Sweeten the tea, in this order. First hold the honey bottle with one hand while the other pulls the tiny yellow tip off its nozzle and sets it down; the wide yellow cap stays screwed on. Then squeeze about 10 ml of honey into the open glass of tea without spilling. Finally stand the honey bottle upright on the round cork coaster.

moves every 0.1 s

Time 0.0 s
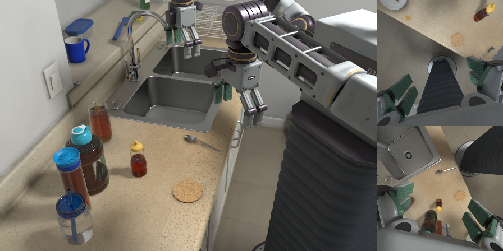C537 R496621516500600500549500413112e558585592 L531624429500600500450500587112e591580350

R502499500500500500497 L502499499500500500489
R499503499498504500500 L499500501
R495511497494510500496 L495502503499499501478
R489521494489517499500 L490505506499497502500
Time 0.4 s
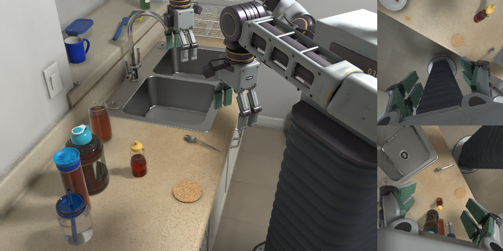C537 R494624515500600494541495409106e559585593 L529625430499600499450500586089e590580351

R484531492484524497496 L484508508499496502486
R481536490482529495500 L481510510499496502500
R479537490481530494500 L480510510499496502485
R479537489481529492497 L481510510499496503500
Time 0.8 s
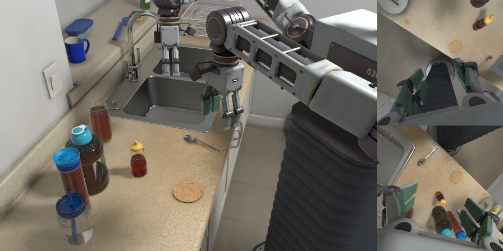C537 R485640511501595469501469405100e562585594 L520629434497600498444501583066e586581357

R480537489481529491494 L482510509499497503485
R481537489481528488500 L482511509499497503500
R481536489481527487500 L483511509499496502485
R480537489481526485500 L483512509499496502500
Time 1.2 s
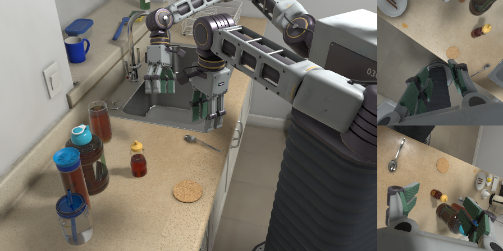C537 R476656507500583444458450425095e559589594 L512634438495600496440501580043e581583364

R479537490481524483500 L482512509499497502489
R479537490481523481500 L482512509499497503500
R479536490481522480500 L483512509499496503500
R480537489481521478500 L484513509499496502500
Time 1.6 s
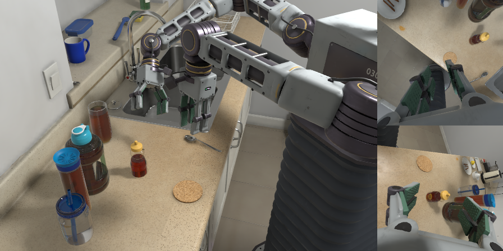C537 R466672503500565424424451458095e552599592 L504640442493600494436500577036e577585371

R480537489481519477500 L483513508499497502500
R483538489481517476500 L485513507499497502500
R485538488481516475500 L487511507499497502500
R490536488482513476500 L491508506
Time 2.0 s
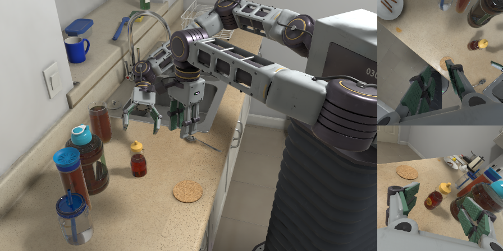C537 R458689498500542409403476489095e542614587 L497646446491599491433501574036e574588378

R495532489484510478500 L494505504500499501500
R499525491488507483500 L498502501500499501500
R501518492491505488500 L500500500
R502510495495503492500
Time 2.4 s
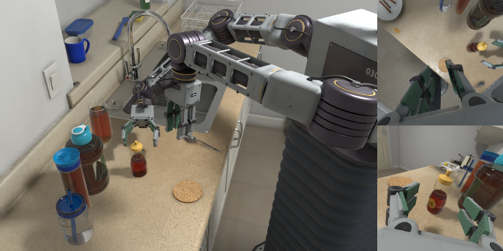C537 R457699495500527404400499500095e538627581 L495648446491599491432500573036e573589381

hold
hold
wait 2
R502498499 L502498499
R503497499 L503497499
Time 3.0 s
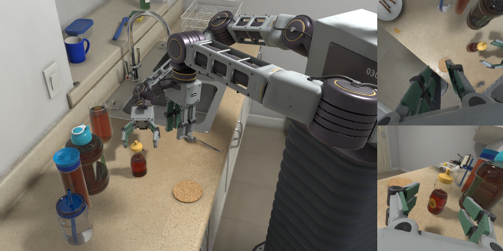C537 R457699495500526404400500500095e537628580 L495648446491599491432500573036e573589381

L504497499
hold
hold
hold
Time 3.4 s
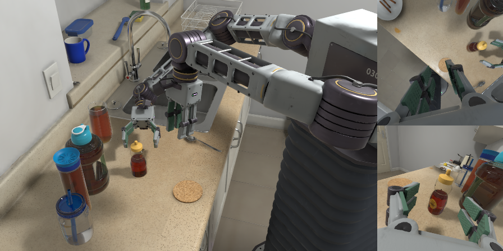C537 R458699495500526404400500500095e537628581 L496647446491599491432500573036e573589380

R501507489
R501515478500500500492
R501519469
R500518468500501500481
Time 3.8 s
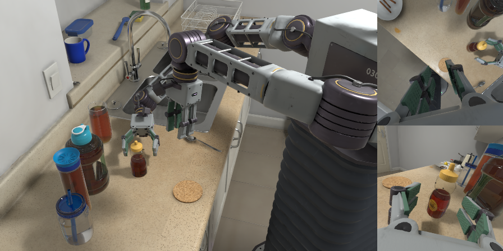C537 R457705487500526403400500500087e535634577 L495647446491599491432500573036e573589380

R501513471
R501507479
R502501489
hold
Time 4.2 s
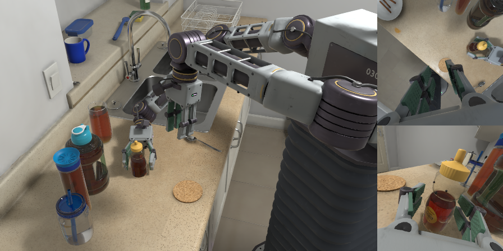C537 R457709478499526403400501501076e533639573 L495647446491599491432500573036e573589380

R502498500500500501500
R501498500500500501473
hold
hold
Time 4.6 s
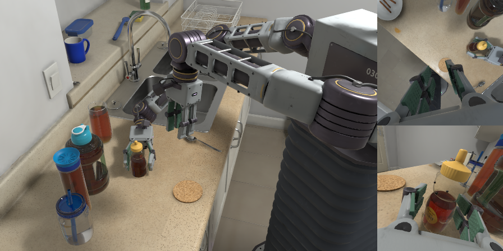C537 R457709478499526403400500501062e534639573 L495647446491599491432500573036e573589380

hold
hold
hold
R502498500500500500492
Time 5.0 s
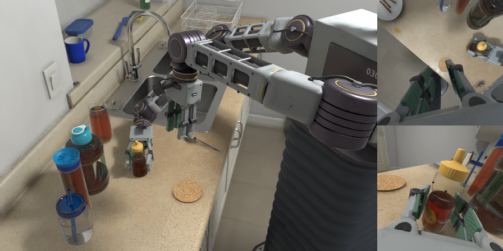C537 R457709478499526403400500501054e534639573 L495647446491599491432500573036e573589380

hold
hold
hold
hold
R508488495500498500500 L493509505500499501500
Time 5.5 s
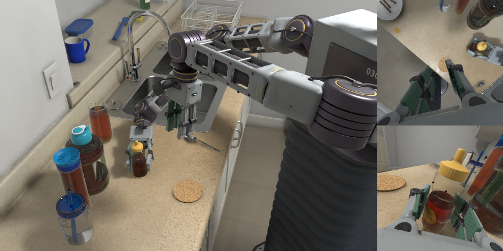C537 R457709478499526403400500501054e534639573 L495647446491599491432500573036e573589380

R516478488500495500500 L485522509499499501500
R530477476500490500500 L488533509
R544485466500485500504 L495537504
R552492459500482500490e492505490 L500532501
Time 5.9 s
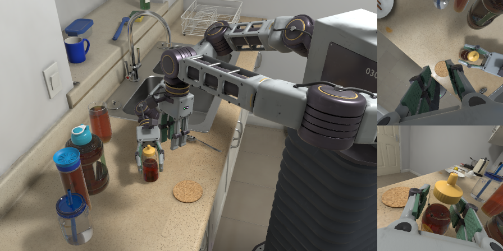C537 R471702467515526405401500485056e534636574 L490662450491599490431501573036e570595387

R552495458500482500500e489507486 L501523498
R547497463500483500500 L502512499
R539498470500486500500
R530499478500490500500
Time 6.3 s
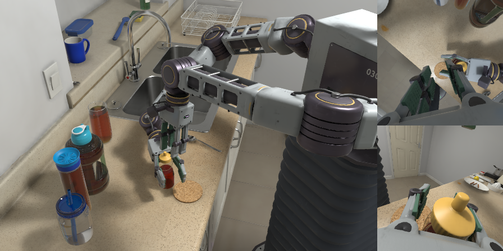C537 R489702453536526410407500463056e530638570 L490667449490599490431500573036e570599387

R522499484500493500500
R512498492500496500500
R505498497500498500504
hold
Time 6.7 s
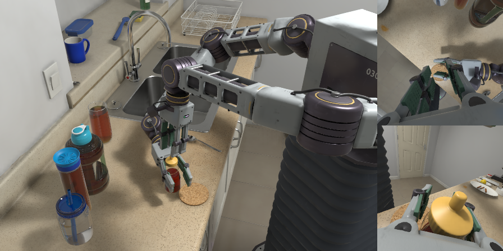C537 R493702450540526412409500458049e529640568 L490667450490599490431500573036e570599387

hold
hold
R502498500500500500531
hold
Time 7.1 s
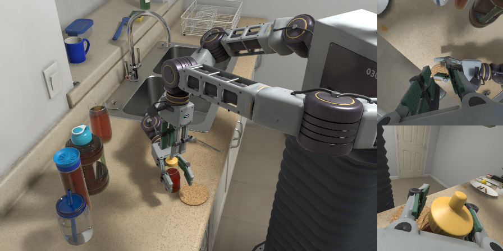C537 R493702450540526412409500458066e529640568 L490667449490599490431500573036e570599387

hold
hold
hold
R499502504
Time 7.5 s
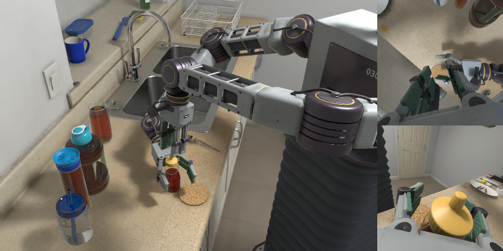C537 R493702450540526412409500458080e529640568 L490667449490599490431500573036e570599387

R495508512
R491512518
R490513520500500500494
R492512518
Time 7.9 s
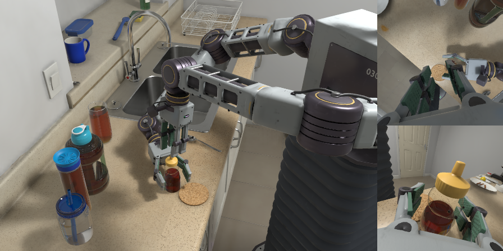C537 R490707456541526412409500458078e530641568 L490667450490599490431500573036e570599387

R495509514
R497504508
hold
R501499500
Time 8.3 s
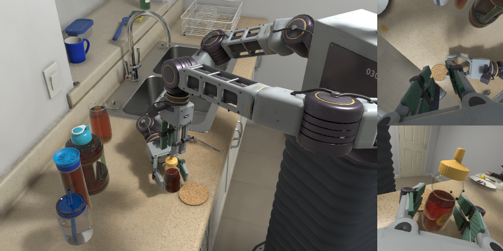C537 R488710461541526412409500458074e530642567 L490667449490599490431500573036e570599387

R502499499500501501475
hold
R502498500500500500500
hold
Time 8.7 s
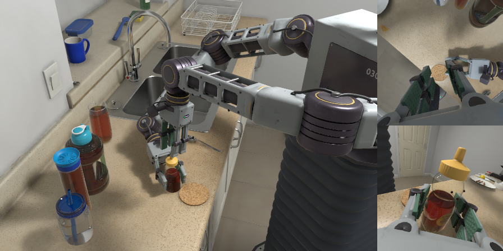C537 R488710461540526412409500459055e530642568 L490667450490599490431500573036e570599387

hold
hold
hold
R501498500500500500490
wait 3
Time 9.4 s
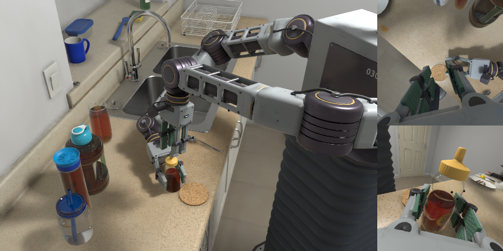C537 R488710461540526412409500458055e530642567 L490667449490599490431500573036e570599387

hold
R501492499
R502486498
R505481491
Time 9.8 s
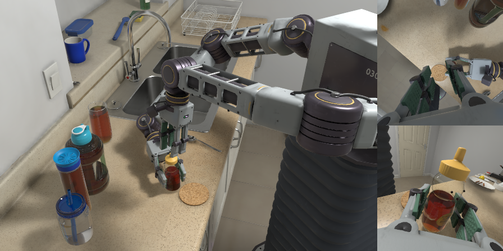C537 R488707460540526412409500459055e530641568 L490667449490599490431500573036e570599387

R510481483
R513484477
R512490477
R509494482
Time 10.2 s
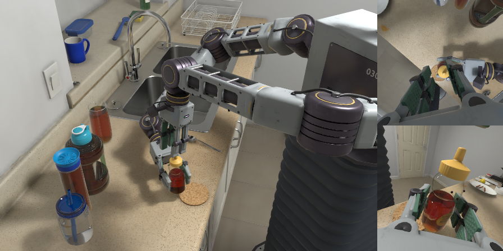C537 R492702451540526412409500458055e530640568 L490667449490599490431500573036e570598387

R506496489
R503498495
R503498499
hold
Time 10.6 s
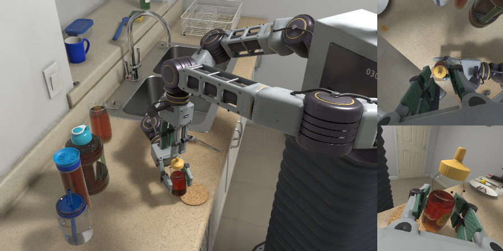C537 R493702449540526412409500459055e530641567 L490667450490599490432500573036e570599387

hold
R501498499500500500508 L503503497500499500496
R501498499 L504509496
L504513496500498500500
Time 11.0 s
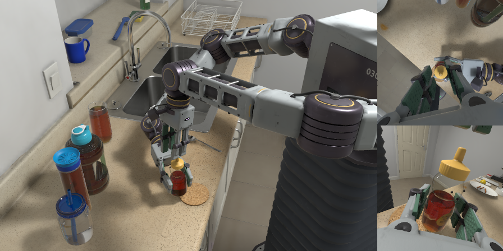C537 R493702449540526412409500459055e529641567 L491669449490599490431500572032e570599386

L503514496500498501495
L503512497
L503509499
L503506500501500500497
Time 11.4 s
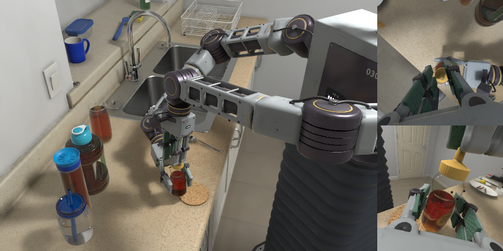C537 R493702449540526412409500459055e530641567 L491675448490599490430500571024e570602385

L502503500
L502501499500500500500
L502499500
hold
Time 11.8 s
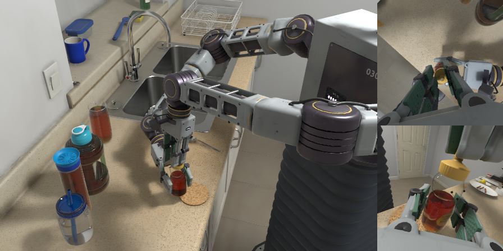C537 R493702449540526412409500459055e530641567 L491676448490599490430500571024e570602385

L502498500500500500484
hold
hold
L502498499500500500496
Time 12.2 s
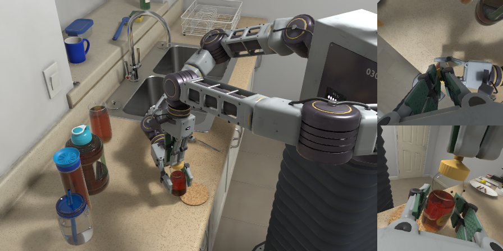C537 R493702449540526412409500459055e530641567 L491676448490599490430500571010e570602385

hold
hold
L502495500500500500504
L502492500
L502486500
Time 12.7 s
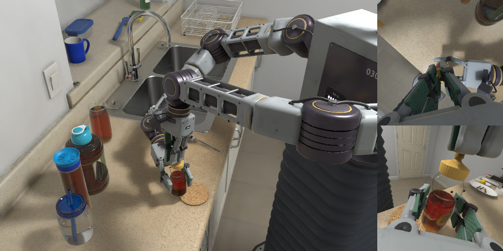C537 R493702449540526412409500459055e530641567 L491674448490599490430500571010e570602386

R501497501 L502484497
R496494508500503501500 L501483489500499501500
R488491517500507501500 L501485479500498501500
R481483527500511500500 L500494465500497500500
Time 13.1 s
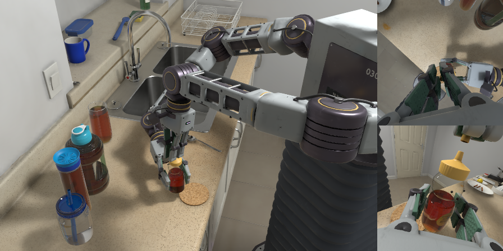C537 R490701453536526410407500463055e531639570 L491669444490599490429500570010e571599382

R475476534500514500500 L500506454500495499500
R473471537500515500500 L499518451500495500500
R473470537500515500500 L500527456500496500500
R473468536500515500500 L500537468500497500500
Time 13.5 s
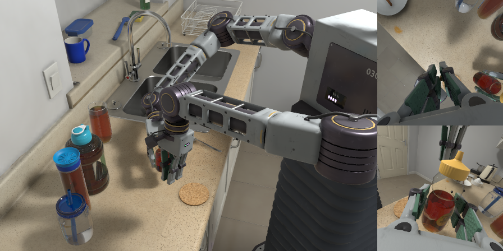C537 R479690468516526405401500483055e537627581 L490675425491599490424500566010e574601370

R474467536500514500500 L500545481500498500500
R474468536500514500500 L501550492
R474468536499514500500 L502550498
R473470537499515500500 L502546499
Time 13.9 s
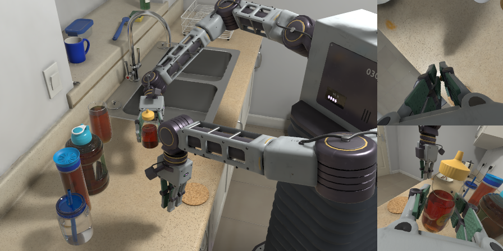C537 R467677483496526404400500504055e543613587 L490696420492599489423501564010e574612370

R473471538500515500500 L502540499
R472472538500516500500 L502532499
R472473538500516501500e513484507 L502525500
R472476539500516501500 L501516500
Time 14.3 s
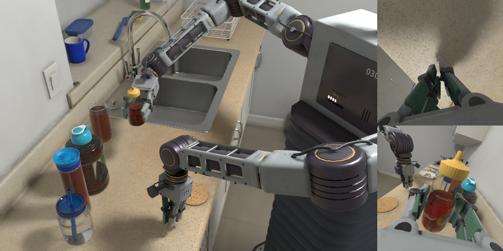C537 R454667499475526407403500526055e549603591 L490711420491599489423500564010e574620372

R472476539500516500500 L502510500
R475480536500514500500 L502504499
R479483529500512500500
R485486522500509500500
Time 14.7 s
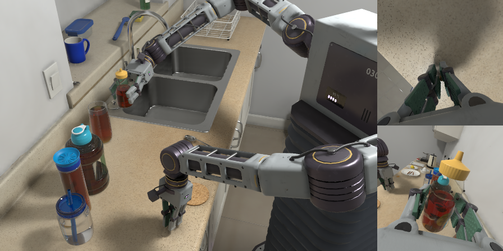C537 R443659514456526414411500545055e554597593 L490714420491599489423500564010e574621373

R490489515500507500500
R496493508
hold
hold
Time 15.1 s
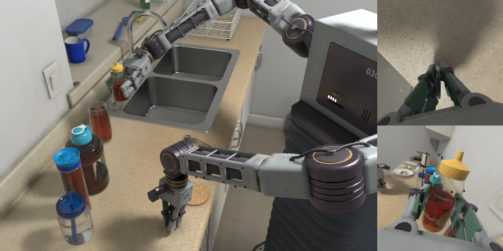C537 R440656518451526417414500551055e555596593 L490714420491599489423500564010e574621373

hold
hold
hold
hold
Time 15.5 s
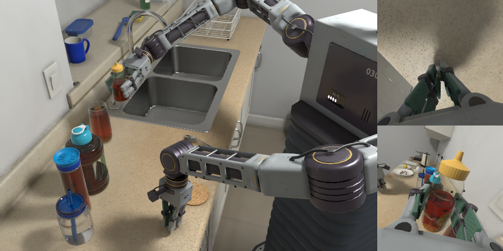C537 R440656518451526417414500551055e555596593 L490714420491599489423500564010e574621373

hold
L502500500
L502502500
L502504499
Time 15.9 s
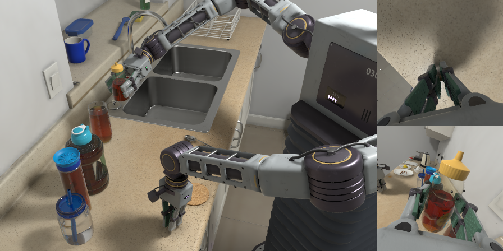C537 R440656518451526417414500551055e555596593 L490715420491599489423500564010e574622373

L502504499
R502497499 L502504500
L501504500
L502498500
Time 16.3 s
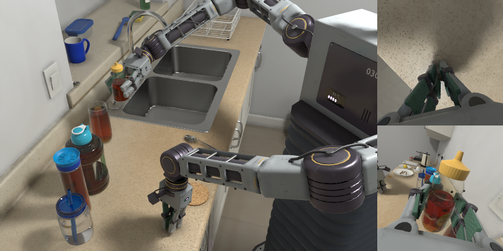C537 R440656518451526417414500551055e555596593 L490717420491599489423500564010e574623374

hold
hold
R502498500
hold
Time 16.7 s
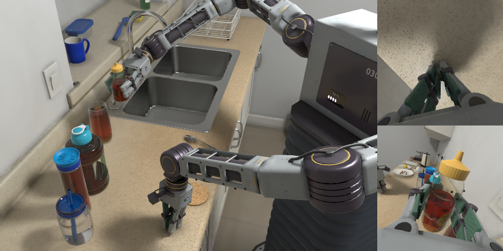C537 R440657518451526417414500551055e555596593 L490717420491599489423500564010e574623374

hold
L502498499500500500516
L501498499
hold
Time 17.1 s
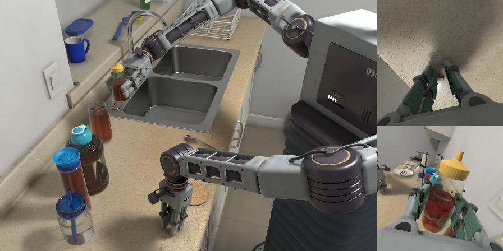C537 R440656518451526417414500551055e555596593 L490717420491599489423500564026e574623374

hold
L502498500
L502493500
L502487500
L502478499500499501503
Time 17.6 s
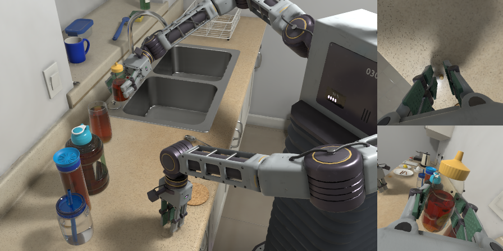C537 R440657518451526417414500551055e555596593 L490714420491599489423500564026e574621373

L502472499
L502476499500500500500
L502489500
hold
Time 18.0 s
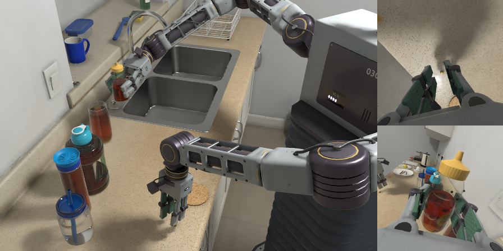C537 R440656518451526417414500551055e555596593 L490707420491599489423500564029e574617371

hold
hold
hold
R500498497495502494500 L502488499
R497499495489504487500 L502477497
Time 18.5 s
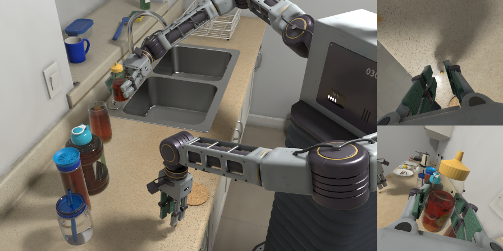C537 R439656518451526417414504551055e555597593 L490706420491599489423500564029e574617371

R493501492482506480500 L502467489500499500500
R490502490477508474500 L501465479500498500500
R489502488474508471500 L501469473500497500500
R490501488473507471500 L501479471500497500500
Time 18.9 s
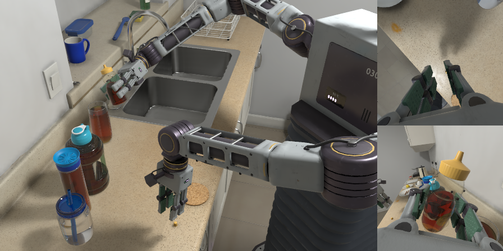C537 R435658514451517415429549551055e550602591 L490692413491599489422500562029e577610364

R491502488473506470500 L502488475500497500500
R492501489474505470500 L501491481
R497499491474503470500 L502495490500499500500
R502497493474502470500
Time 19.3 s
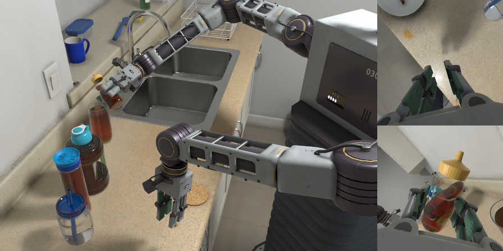C537 R431659509450506414464589527055e545609589 L490689405491599489420500560029e579608360

R505495494473501470500
R505493497473500470500
R503494500474499470500
R499494504474498470500
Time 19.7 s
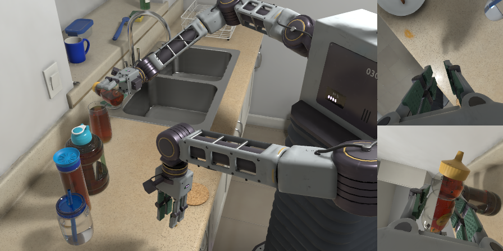C537 R432658508450495414507599490055e544611588 L490689405491599489420500560029e579608360

R496494507474497470500
R493494511474496471500
R492495512476495474500
R492495512479495477500
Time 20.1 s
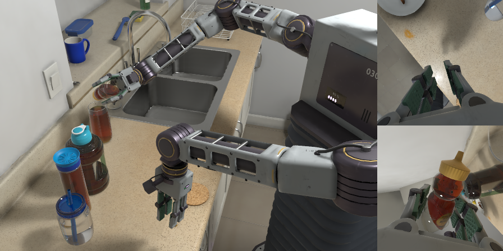C537 R429657513450484415547578458055e542616587 L490689405491599489420500560029e579608360

R494495510484496482500
R496495508489497487500
R499496503494499493500
R501497501
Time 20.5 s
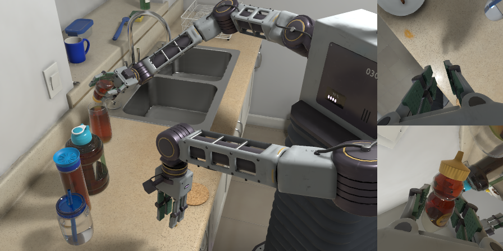C537 R426656516451480415564558449055e541618585 L490689405491599489420500560029e579608360

hold
R502498499500500500500
R502498499
hold
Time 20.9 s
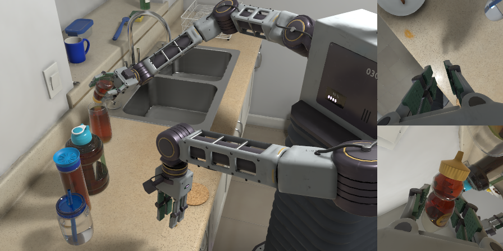C537 R426656516450479416564557448055e541618585 L490689405491599489420500560029e579608360

hold
R503497499500500500490
hold
R502497500
